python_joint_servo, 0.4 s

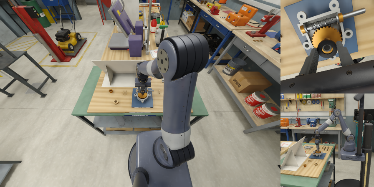R joints -19 33 94 0 54 19, 460 136 128, 0 -1 -100, 0 -100 1, 41. Torso joints 539. Base. Head 0 54. Camera 14 154 714, 58 0 -81, 0 -100 0
arm.servo_j([-0.327, 0.568, 1.642, -0.004, 0.934, 0.332])
arm.gripper.move(0.041)
torso.move(0.539)
base.move(0.000, 0.000, 0.000)
head.move(0.002, 0.948)

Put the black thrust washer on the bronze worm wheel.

arm.servo_j([-0.330, 0.582, 1.645, -0.004, 0.917, 0.335])
arm.gripper.move(0.031)
